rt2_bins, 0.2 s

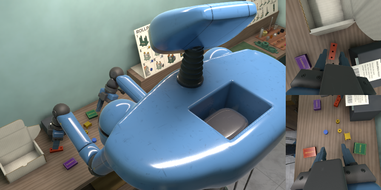R 578 -3 119, -7 52 -85, 99 13 0, 50. L 599 273 55, 13 27 -96, 90 -43 0, 40. Base. Camera -393 542 1224, 57 -48 -67, -64 -77 1

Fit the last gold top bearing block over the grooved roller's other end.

0 128 128 128 128 128 128 118 128 128 117 128 128 128 146 128 128 128
